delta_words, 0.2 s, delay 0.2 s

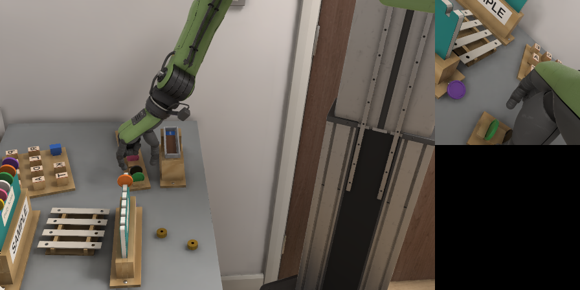R -158 719 1019, 4 100 3, -96 4 -29, 35, tips 15 12 124, 15 81 125, 6 44 74, -10 40 66. Base. Camera 787, 3 54 84, 100 -5 0

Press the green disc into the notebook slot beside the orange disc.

R left 2 down 15 near 1 tipaway 0 close 9t500506500i500495500m500500500r500500500 B500500500
